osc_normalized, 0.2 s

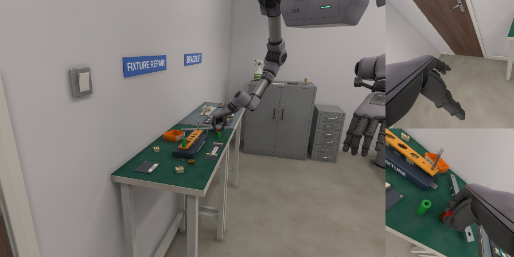R 146 -419 33, 4 -6 -100, 57 -82 7, 7, tips 15 35 124, 21 57 125, 5 56 125, -12 43 55, -28 40 51. L 381 348 240, 0 0 -100, -100 0 0, 96, tips 15 12 123, 26 -105 124, 5 -106 125, -16 -106 122, -40 -102 103. Base. Camera 1115 560 476, -59 -75 -30, -78 62 1

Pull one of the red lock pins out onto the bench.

[0.000, 0.000, 0.000, 0.000, 0.000, 0.000, 1.00, -0.012, -0.130, 0.049, 0.006, 0.068, 0.026, 0.000, 0.069, 0.031, 0.000, 0.000, 0.000, 0.000, 0.000, 0.000, 0.000, 0.000, 0.000, 0.000, 0.000, 0.000, -1.00, 0.000, 0.000, 0.000, 0.000, 0.000, 0.000, 0.000, 0.000, 0.000, 0.000, 0.000, 0.000, 0.000, 0.000, 0.000, 0.000, 0.000, 0.000]
